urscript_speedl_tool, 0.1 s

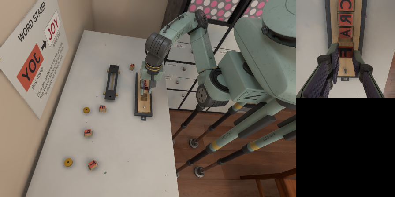R 98 577 466, 0 100 0, 100 0 3, 23. Base. Camera 658, 15 80 58, 98 -18 0

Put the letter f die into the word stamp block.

speedl(in_tool([0.000, 0.008, 0.052, 0.00, 0.00, 0.00]), a=5)
rq_move(230)
set_base([0.000, 0.000, 0.00])
